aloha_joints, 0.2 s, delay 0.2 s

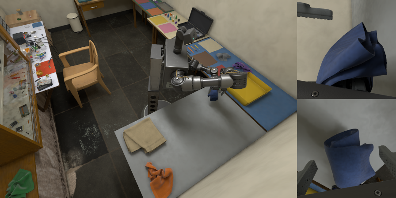R joints 112 11 -123 111 -56 10 103, 476 -112 937, 2 0 -100, -99 11 -2, 110. L joints 36 7 -36 77 -66 10 105, 485 -112 900, -12 -98 -14, 14 12 -98, 5. Torso joints 732. Base. Camera -115 -977 2038, -3 56 -83, 100 7 1
[0.626, 0.114, -0.627, 1.341, -1.144, 0.166, 1.834, 0.04, 1.957, 0.198, -2.152, 1.935, -0.983, 0.171, 1.795, 1.00, 0.732, 0.000, 0.000, 0.000]

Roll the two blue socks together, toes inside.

[0.620, 0.104, -0.605, 1.341, -1.164, 0.149, 1.940, 0.05, 1.887, 0.191, -2.172, 1.907, -0.966, 0.117, 1.775, 1.00, 0.732, 0.000, 0.000, 0.000]
